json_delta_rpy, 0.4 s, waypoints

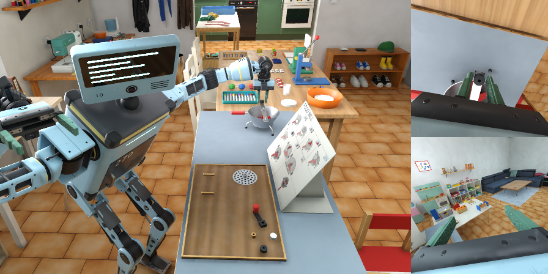R 340 -418 492, 98 -13 -17, -12 -99 9, 110. L 346 774 121, 0 0 -100, 88 48 0, 30. Base. Camera 941 -700 823, -48 71 -51, 84 54 -3

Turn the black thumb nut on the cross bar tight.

{"right": {"position": {"x": -0.2, "y": 0.0, "z": 0.0}}, "left": {"position": {"x": -0.3, "y": 0.3, "z": 0.1}, "rotation": {"roll": 0.0, "pitch": 0.0, "yaw": 51.3}}, "base": {"forward": -0.2, "left": 0.1, "turn_left": 0.0}}
